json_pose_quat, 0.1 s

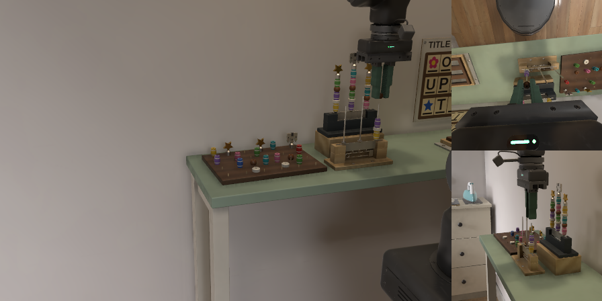R 454 -1 1008, 0 0 -100, -6 100 0, 13. Camera -578 575 1262, 93 -19 -33, -21 -98 -1
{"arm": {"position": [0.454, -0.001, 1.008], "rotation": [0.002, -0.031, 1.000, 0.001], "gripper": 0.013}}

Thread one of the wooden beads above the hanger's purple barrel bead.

{"arm": {"position": [0.454, -0.002, 1.001], "rotation": [0.002, -0.031, 1.000, -0.001], "gripper": 0.009}}
